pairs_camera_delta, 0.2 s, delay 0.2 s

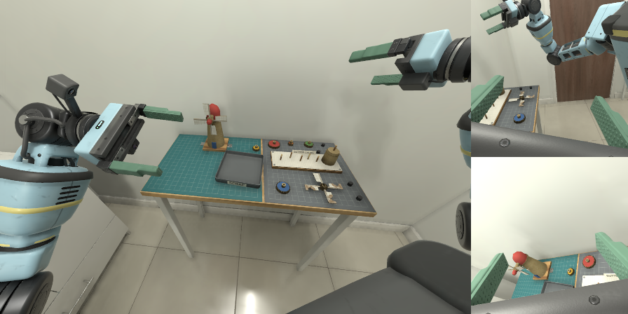R 317 -209 374, -42 -35 84, 85 18 50, 110. L -126 -29 285, 99 13 -4, -13 86 -50, 110. Head -17 41. Camera 463, 0 -75 -66

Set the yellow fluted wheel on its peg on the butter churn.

R: position x=-52 y=+8 z=+89 rotation rx=-10.4 ry=-2.3 rz=-3.1 | L: position x=+0 y=+0 z=+0 | head pan=-0.1 tilt=+0.0
